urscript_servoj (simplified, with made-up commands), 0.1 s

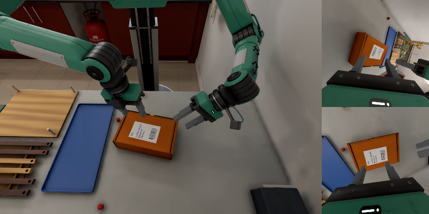R joints 76 26 -94 96 -103 70 88, 580 -28 194, 6 20 -98, 29 93 21, 60. L joints 32 34 -36 91 84 -69 26, 616 141 174, 12 -74 -66, -4 -67 74, 60. Torso joints 786. Base. Camera 868 48 619, -58 4 -81, 6 100 0
right: servoj([1.3293, 0.4599, -1.6324, 1.6779, -1.8007, 1.2180, 1.5413])
right: rq_move(117)
left: servoj([0.5593, 0.6021, -0.6292, 1.5888, 1.4606, -1.2007, 0.4596])
left: rq_move(115)
set_torso([0.786])
set_base([0.000, 0.000, 0.0000])

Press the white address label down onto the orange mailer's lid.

right: servoj([1.3363, 0.4782, -1.6272, 1.6947, -1.7886, 1.2292, 1.5351])
left: servoj([0.5594, 0.6014, -0.6293, 1.5866, 1.4606, -1.2006, 0.4581])
set_base([0.000, 0.000, -0.0002])
